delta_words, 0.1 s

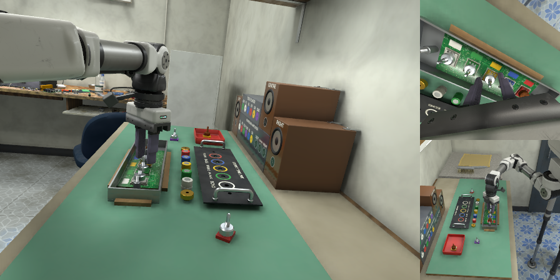R -129 222 580, 0 100 0, -74 0 67, 35. Base. Camera 272, 3 27 96, 99 -12 0

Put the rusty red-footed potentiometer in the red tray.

R up 23 B500500500
